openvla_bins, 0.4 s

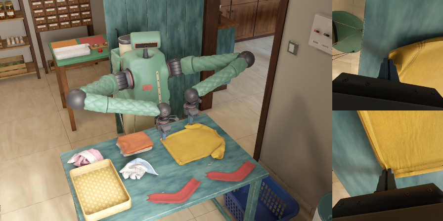R -16 171 2086, 0 84 54, 44 48 -76, 3. L 162 77 2222, 1 85 53, 47 47 -75, 3. Base. Camera 1282, -1 -84 -54

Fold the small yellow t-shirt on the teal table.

128 123 124 128 128 128 12 131 107 119 128 130 130 14 128 128 128
